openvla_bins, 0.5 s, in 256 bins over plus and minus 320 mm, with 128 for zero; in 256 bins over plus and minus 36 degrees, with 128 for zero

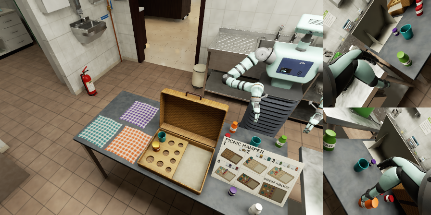R 666 66 1235, 5 71 71, -15 70 -69, 81, tips 13 -10 103, 18 88 104, 3 89 106. L 965 136 1134, 4 71 70, 69 -53 50, 61, tips 13 -3 104, 18 -78 106, 4 -76 105. Base. Camera 1944, -5 -71 -70

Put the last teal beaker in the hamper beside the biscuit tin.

132 158 120 128 129 130 255 128 128 128 128 128 128 128 128 128 106 136 138 129 130 129 180 128 126 128 128 128 128 128 129 128 128 128 128
